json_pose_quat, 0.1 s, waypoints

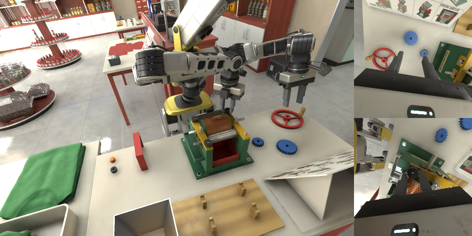R 258 97 199, 0 1 -100, 76 65 1, 30. L 344 328 232, 20 1 -98, 4 -100 0, 50. Base. Camera 809 -192 661, -77 10 -63, 21 97 -11
{"right": {"position": [0.258, 0.097, 0.199], "rotation": [0.002, -0.418, -0.908, -0.004], "gripper": 0.030}, "left": {"position": [0.344, 0.328, 0.232], "rotation": [0.001, -0.995, -0.020, -0.103], "gripper": 0.050}, "base": [0.000, 0.000, 0.000]}

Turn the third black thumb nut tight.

{"right": {"position": [0.268, 0.091, 0.199], "rotation": [-0.002, -0.420, -0.907, 0.001], "gripper": 0.029}, "left": {"position": [0.343, 0.327, 0.233], "rotation": [0.001, -0.995, -0.019, -0.101]}, "base": [-0.001, -0.001, -0.001]}
